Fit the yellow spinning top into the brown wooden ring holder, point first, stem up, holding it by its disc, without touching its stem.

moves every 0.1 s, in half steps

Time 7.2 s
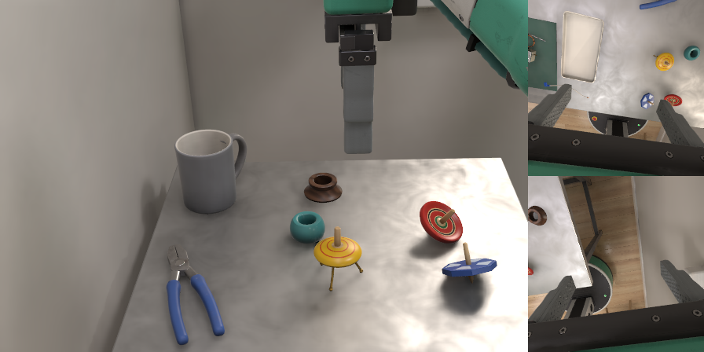C531 R543575520500600501508499600110e617559559 L519568381500600500508500600110e558546304

R501498498 L501498498500500500494
L503512510501500502500e499492504
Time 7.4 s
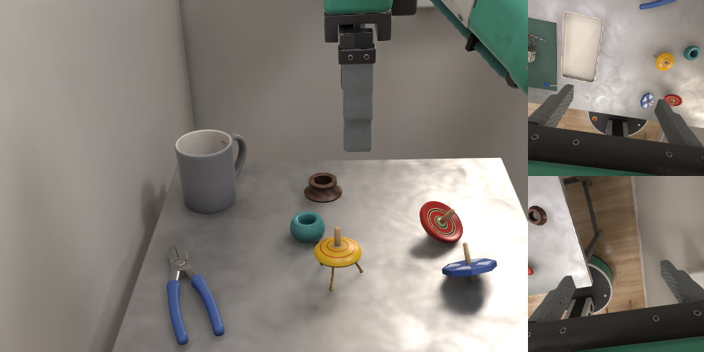C531 R542575520500600500508500600110e617559559 L518569382500600500508500600104e558546304

L503536526501500504494e500482506
L503554541500500506500e498474513
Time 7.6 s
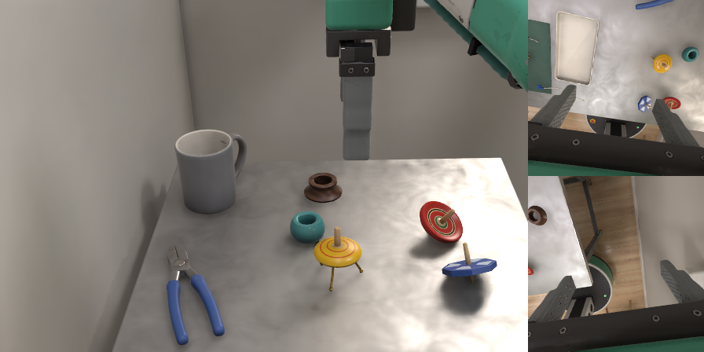C531 R542575520500600501508499600110e617559559 L519574386498600500508500600099e558544304

R504496499 L504564549500500508494e492486523
R504498499 L505570555502500508500e486512531
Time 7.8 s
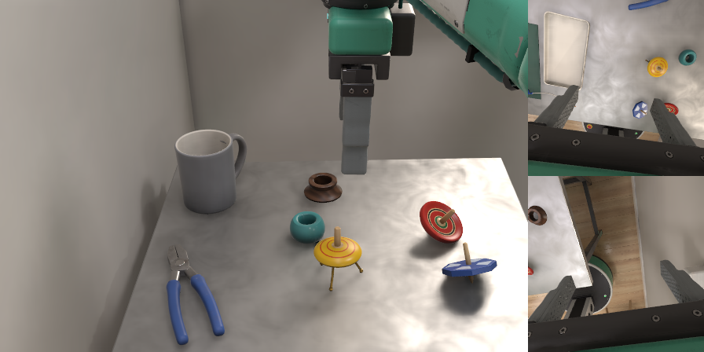C531 R543575520500600500508500600110e617559559 L519582392495600500508501600093e557541307

L505574555502500508497
L504574555502500508500
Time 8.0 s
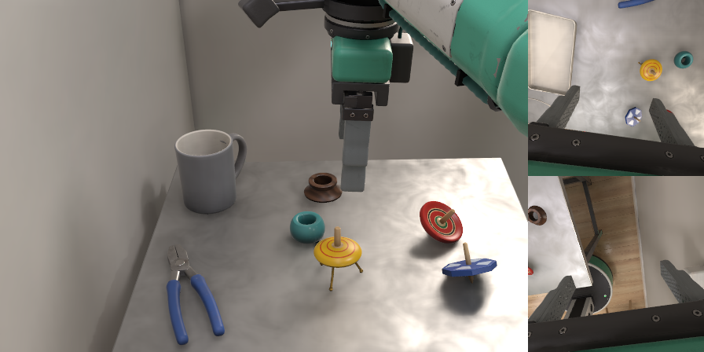C531 R543575521500600500508500600110e617559559 L519590398492600500508500600090e555544310

L504574555502500508500
L503572553502500508500
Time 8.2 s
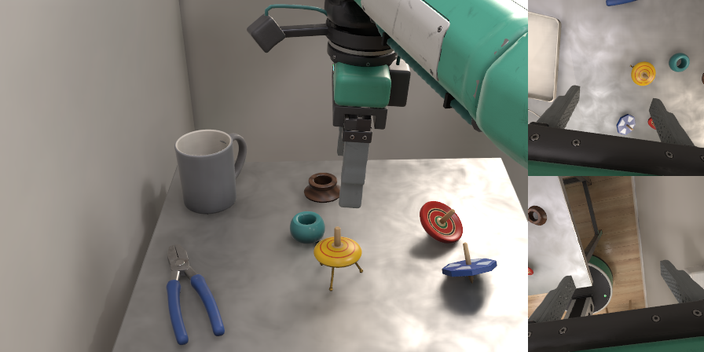C531 R543575520500600501508500600110e617559559 L519598404490599501507500600090e554548315

L503574553500500508500
L502570549500500508500
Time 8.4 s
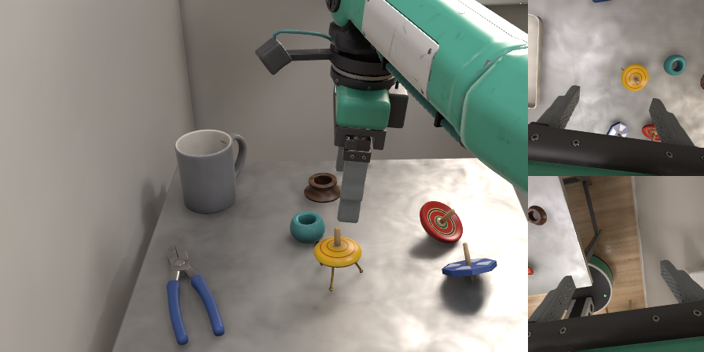C531 R543575520500600501508500600110e617559559 L519607410487599500508501600090e552552320

L501568546502500508500
L500558537502500508500
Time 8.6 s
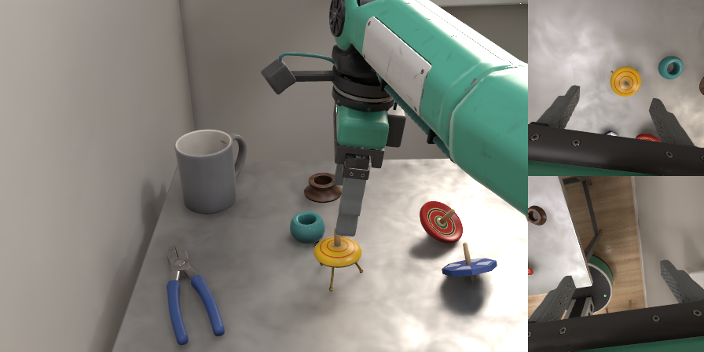C531 R543575521500600500508500600110e617559559 L519614415485599501507500600090e551556324

L500546529
L499530517
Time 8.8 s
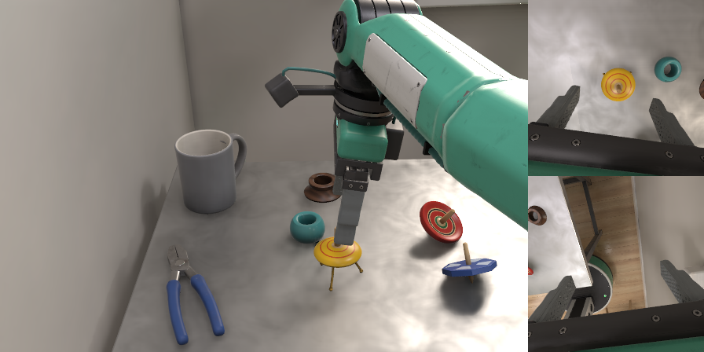C531 R543575520500600501508500600110e617559559 L519619418483599501507500600090e551559327

L500512506501500502500
hold
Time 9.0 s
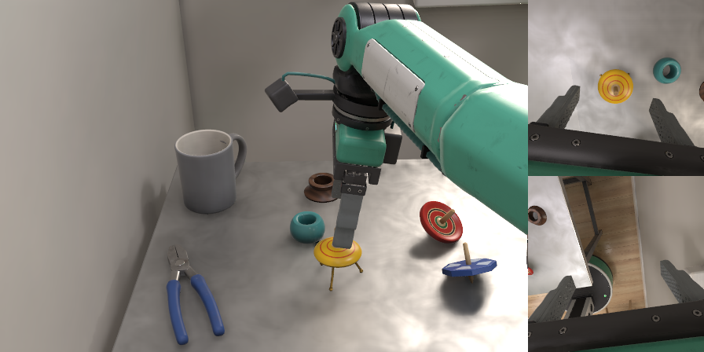C531 R543575521500600500508500600110e617559559 L519620419483598501507500600090e551560329

hold
hold
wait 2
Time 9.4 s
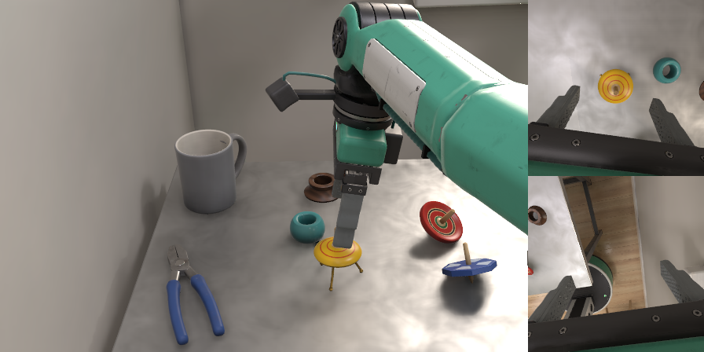C531 R543575520500600500508500600110e617559559 L519620419483598501507500600090e551560329

L503496495
hold
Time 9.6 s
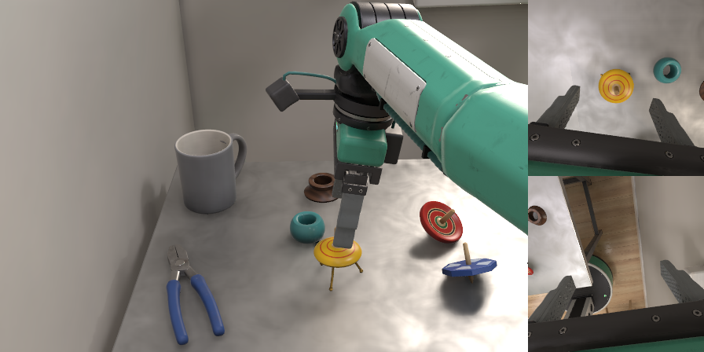C531 R543575521500600500508500600110e617559559 L519620419483598501507500600090e551560328

L503496497
hold
hold
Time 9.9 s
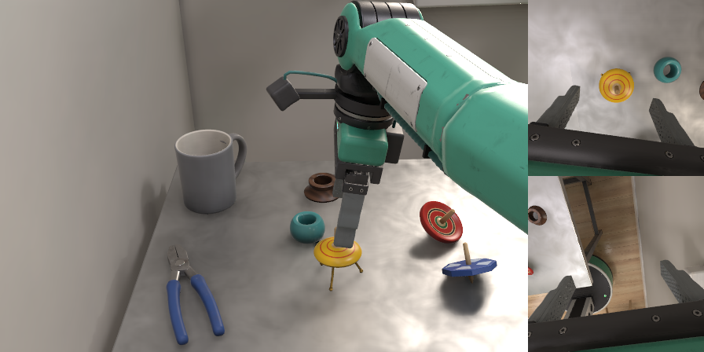C531 R543575520500600500508500600110e617559559 L519619418483598501507500600090e551560328

L498520501500500500487
L496542501
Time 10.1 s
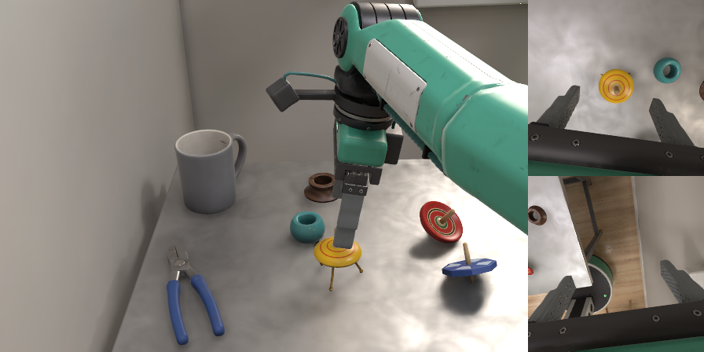C531 R543575520500600500508500600110e617559559 L518621419483598501507500600090e551560328

L496548499
L496542499
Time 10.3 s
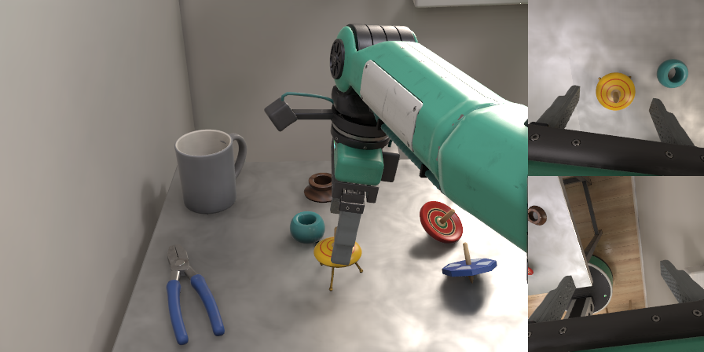C531 R543575521500600500508500600110e617559559 L518627419483599501507500600090e551563329

L499536498
L500526500502500501488
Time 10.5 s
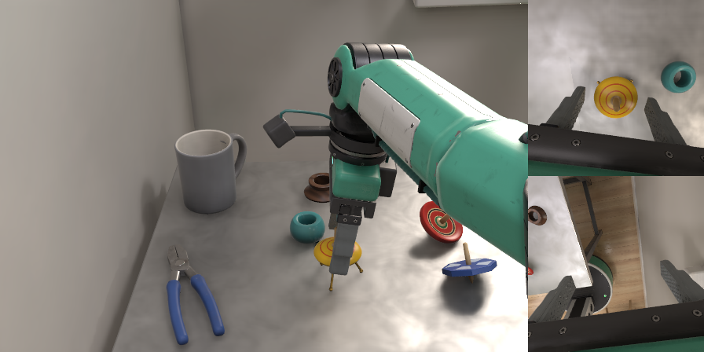C531 R543575520500600500508500600110e617559559 L517631419483599501507500600077e551566330

L499518498
L501514498500500500500
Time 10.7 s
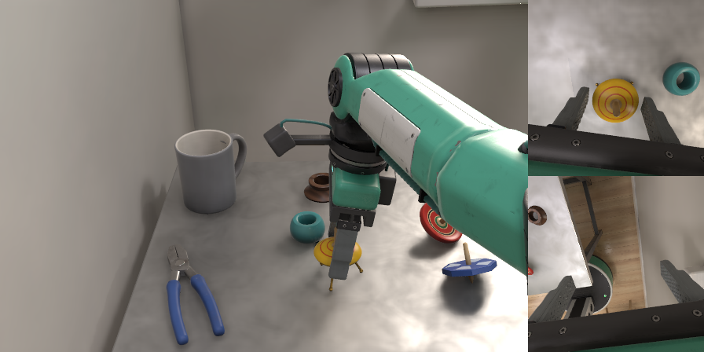C531 R543575520500600500508500600110e617559559 L517633419483598502507499600067e551567329

hold
hold
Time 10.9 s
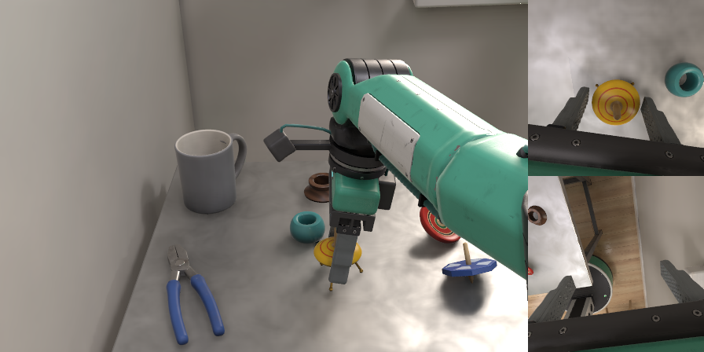C531 R543575520500600500508500600110e617559559 L517634419483599501507500600067e551567330

L501498498500500500483
hold
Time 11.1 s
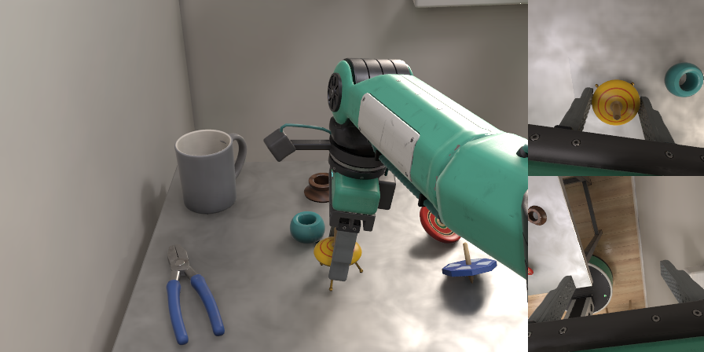C531 R543575521500600500508500600110e617559559 L517634419483599501507500600056e551567330

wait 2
L502498499500500500494
hold
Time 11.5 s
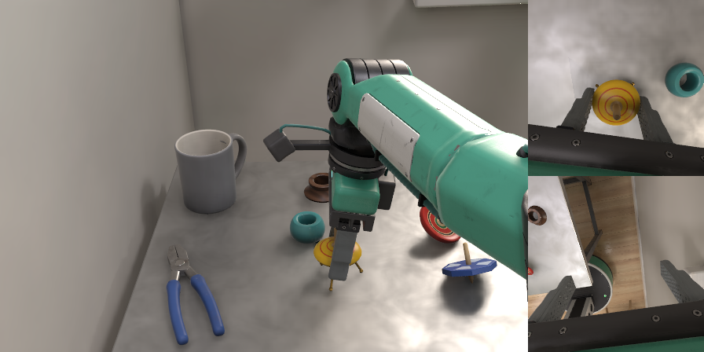C531 R543575520500600500508500600110e617559559 L517634419483599501507500600055e551567330

hold
L501498498
hold
L501494498
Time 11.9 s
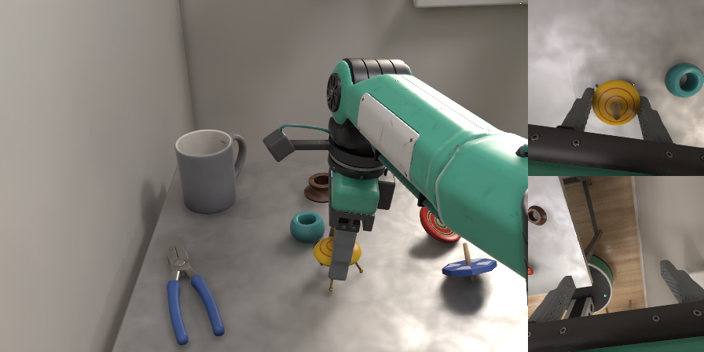C531 R543575520500600500508500600110e617559559 L517634419483599501507500600055e551567330

L501480498501500502500
L500462500
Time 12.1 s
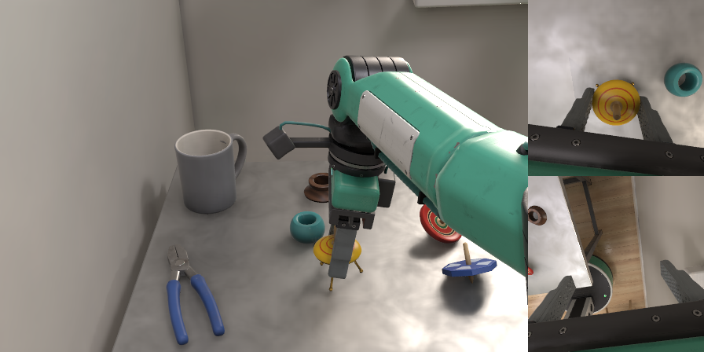C531 R543575520500600500508500600110e617559559 L517633419482598501507500600055e551566330

L500448513
L500442529
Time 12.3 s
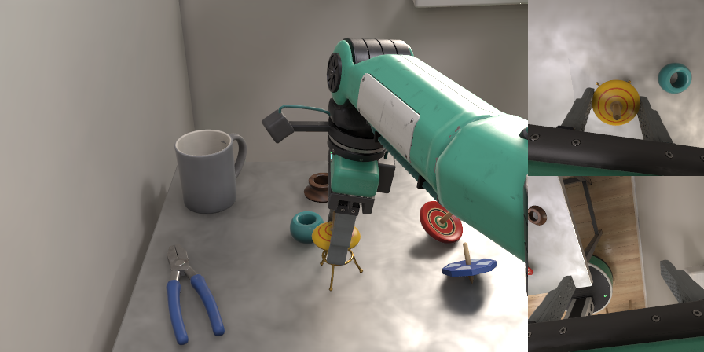C531 R543575520500600501508499600110e617559559 L517627420482598502507500600055e551564330

L498458557
L496480580
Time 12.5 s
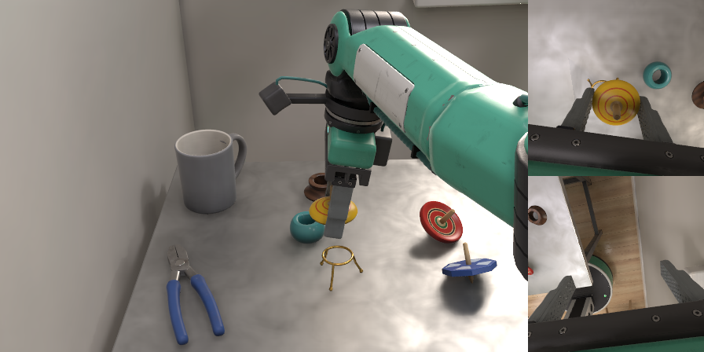C531 R543575520500600501508499600110e617559559 L516623426483598501507500600055e550561336

L493492592
L494496593
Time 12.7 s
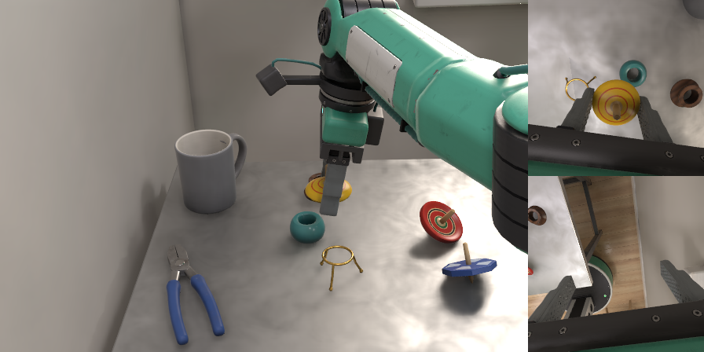C531 R543575521500600500508500600110e617559559 L515622436483599501507500600055e550561347

L495498591
L494502587
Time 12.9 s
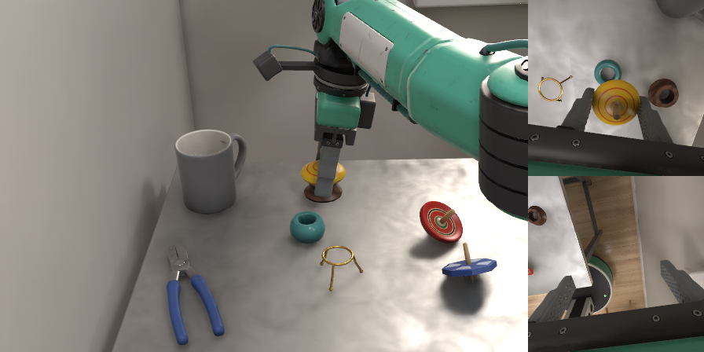C531 R543575521500600501508499600110e617559559 L515622447483599501507500600055e551561357

L494506581
L496508572
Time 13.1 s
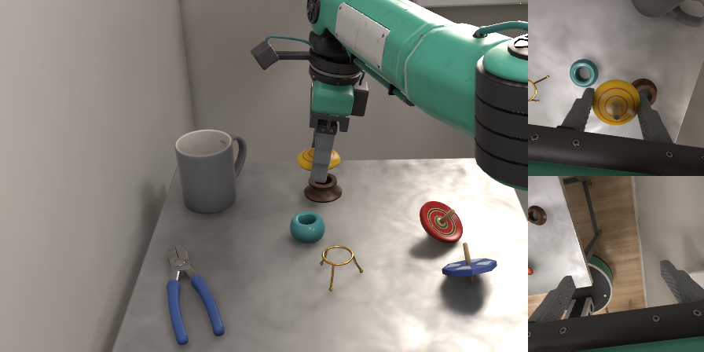C531 R543575521500600501508499600110e617559559 L514623456483599501507500600055e553562368

L498508557
L499506540
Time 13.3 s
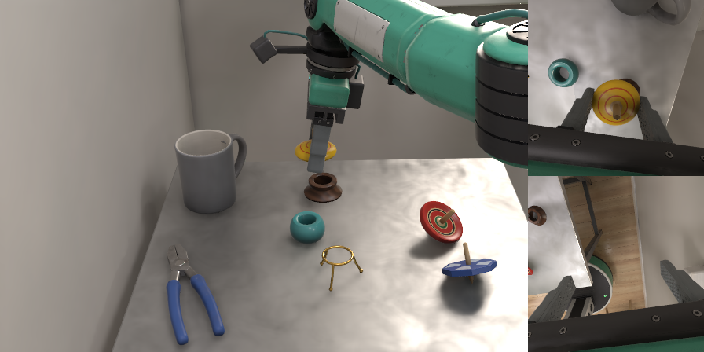C531 R543575521500600500508500600110e617559559 L513624463483598501507500600055e555562375

L499504519
hold
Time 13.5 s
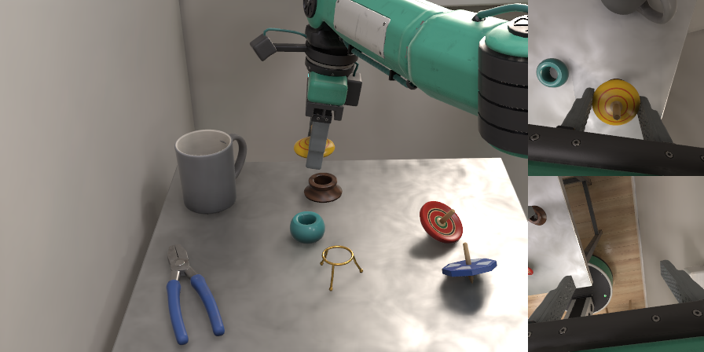C531 R543575521500600500508500600110e617559559 L513624466482598501507500600055e556563379

L501498498
hold
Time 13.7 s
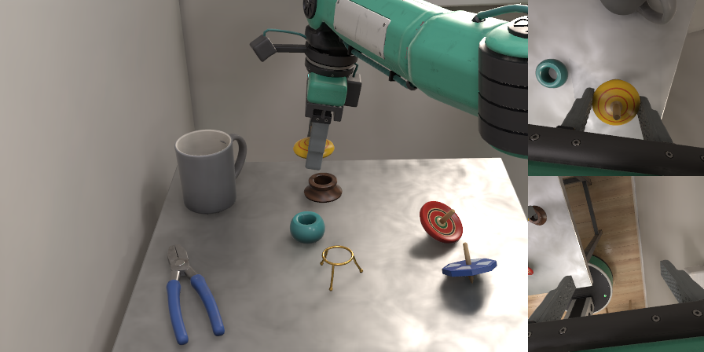C531 R543575520500600501508499600110e617559559 L513625466482598501507500600055e556563379

L504500499
L511510501
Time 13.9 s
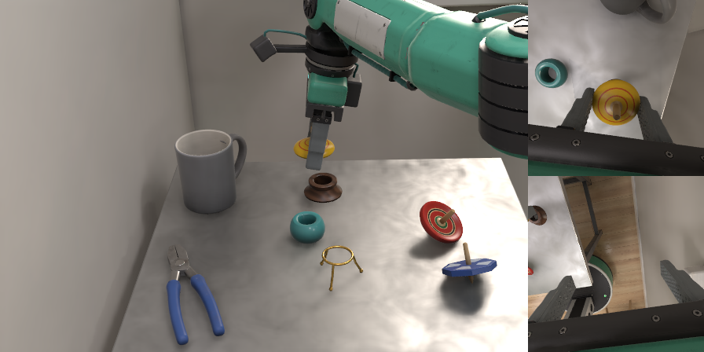C531 R543575520500600500508500600110e617559559 L513625466482598501507500600055e556563379

L518524503
L515530502
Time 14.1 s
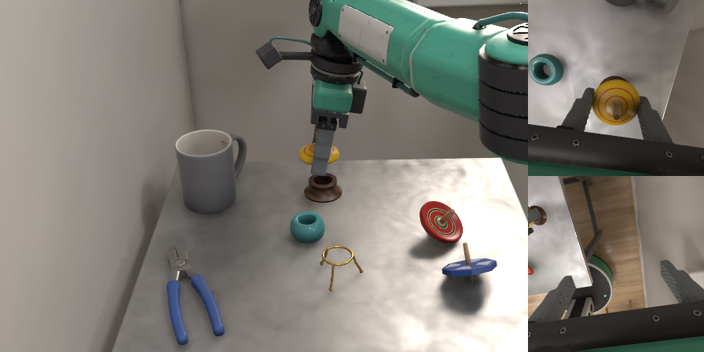C531 R543575521500600500508500600110e617559559 L515628467482598501507500600055e557564379

L510528499
L506526498
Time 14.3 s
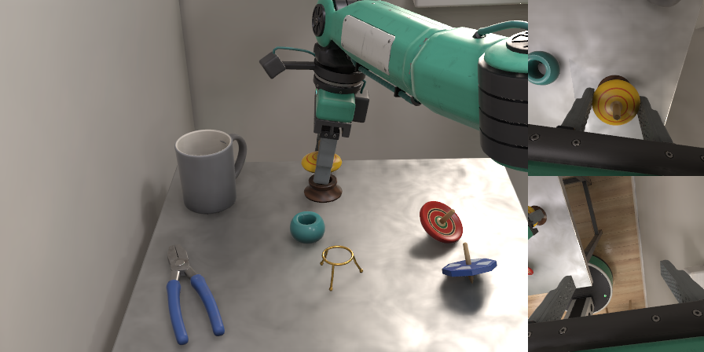C531 R543575521500600500508500600110e617559559 L515632467482598501507500600055e557566379

L504524499
L504520499
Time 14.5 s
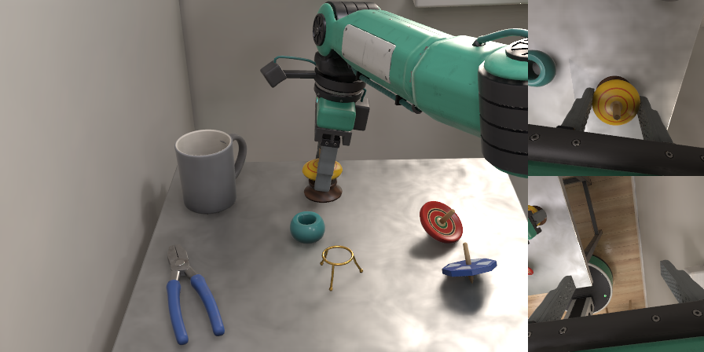C531 R543575520500600500508500600110e617559559 L516635467482598501507500600055e557568379

L503516497
L501512498
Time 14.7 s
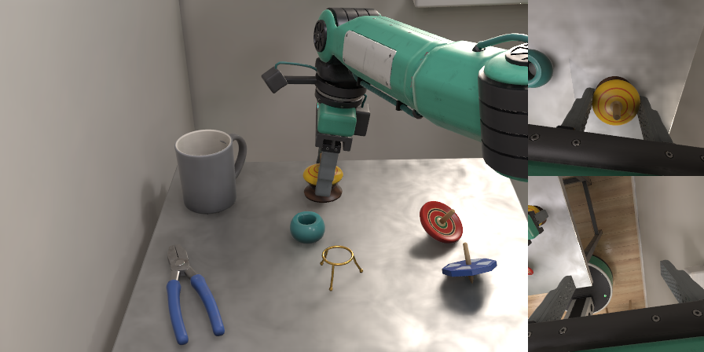C531 R543575520500600500508500600110e617559559 L516637467482598501507500600055e557569380

L501508498
L501504498
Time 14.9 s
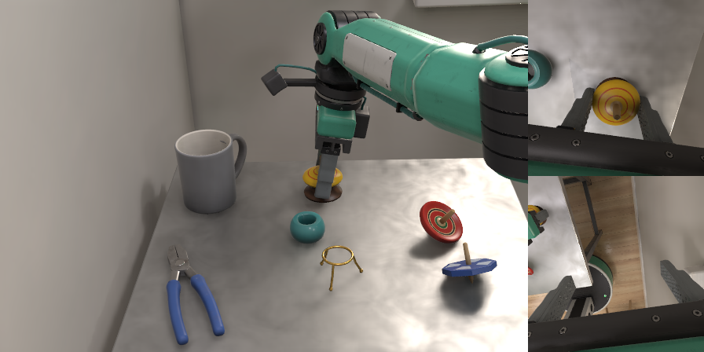C531 R543575520500600500508500600110e617559559 L516637467482598501507500600055e558569380

hold
hold
L503504497502500499526
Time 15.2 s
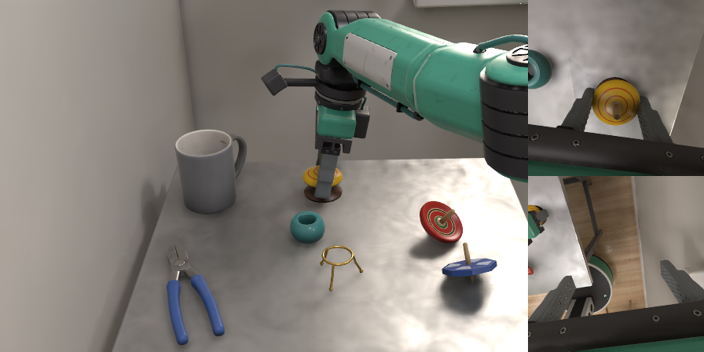C531 R543575520500600500508500600110e617559559 L516637467482598501507500600055e558569380

hold
hold
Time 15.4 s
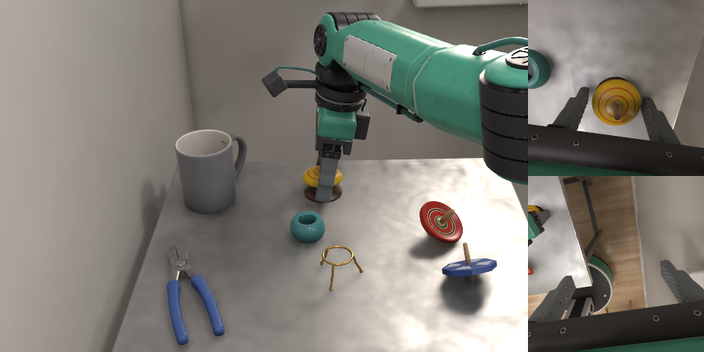C531 R543575521500600500508500600110e617559559 L516638467482598502507500600078e558570380

hold
L502492499
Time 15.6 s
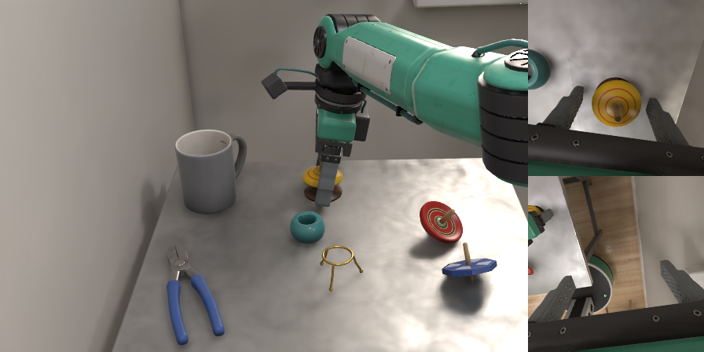C531 R543575520500600500508500600110e617559559 L516638467483598502507500600081e558570379

L504472499
L506450498
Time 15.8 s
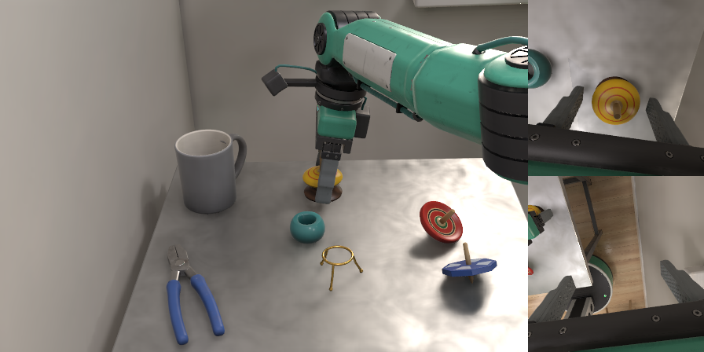C531 R543575520500600500508500600110e617559559 L516636467482598502507499600081e557569379

L507430496
L509418495
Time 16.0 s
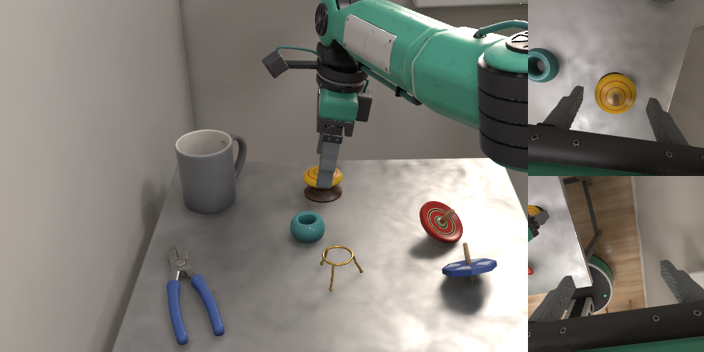C531 R543575520500600500508500600110e617559559 L516628467482598502508499600081e556565378

L510420497
L508436498
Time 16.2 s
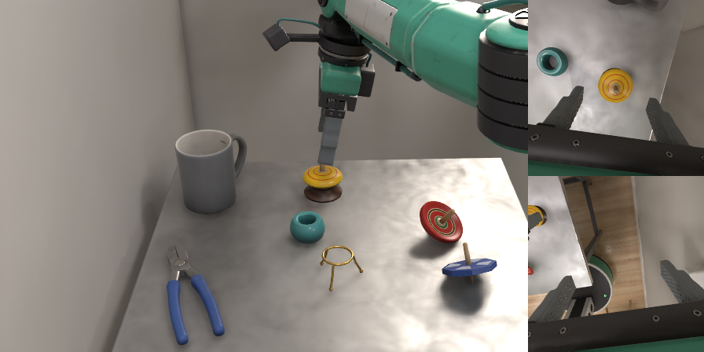C531 R543575520500600500508500600110e617559559 L517620467482598502507499600081e555560377

L504464499
L501488498
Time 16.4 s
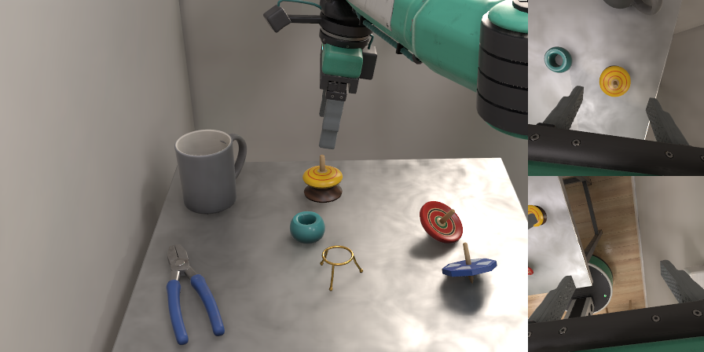C531 R543575520500600500508500600110e617559559 L518615467482598502507499600081e555557377

hold
hold
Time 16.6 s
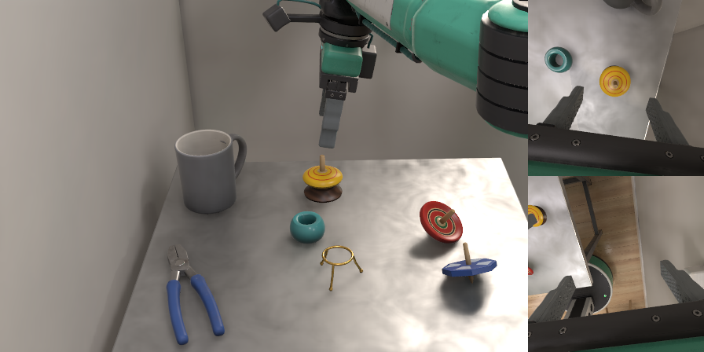C531 R543575521500600500508500600110e617559559 L518615467482598502507499600081e555557377

hold
hold
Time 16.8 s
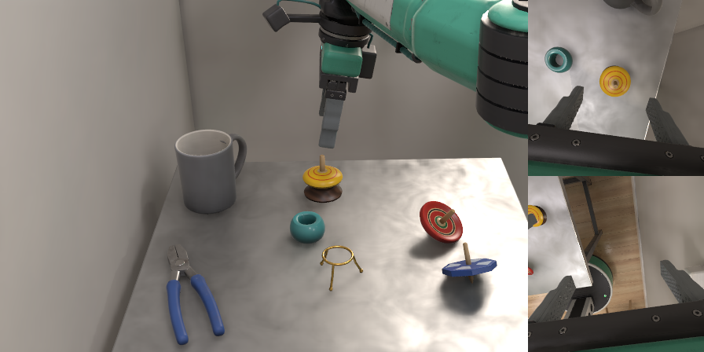C531 R543575520500600500508500600110e617559559 L518615467482598502507499600081e555557377

hold
hold
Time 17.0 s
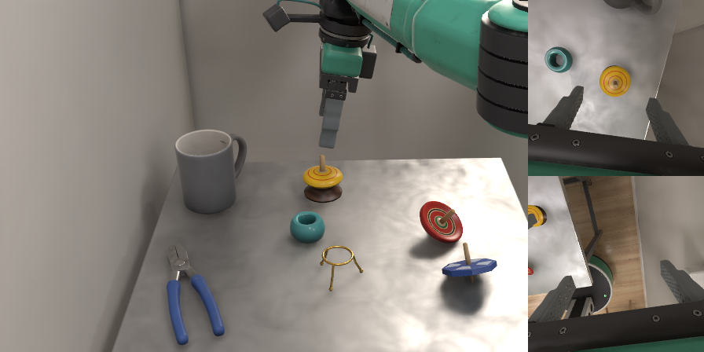C531 R543575520500600500508500600110e617559559 L518615467482598502507499600081e555557377

hold
